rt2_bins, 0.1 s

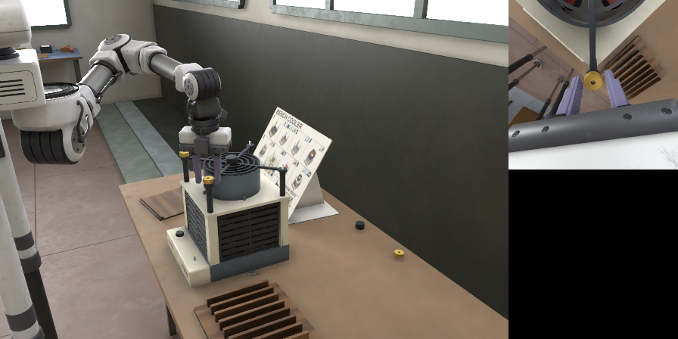R 552 -67 290, 0 0 -100, 83 -55 0, 35. Base. Camera 248 -990 725, 38 83 -40, 90 -43 -2

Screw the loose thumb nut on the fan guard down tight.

0 128 128 128 128 128 132 222 128 128 128
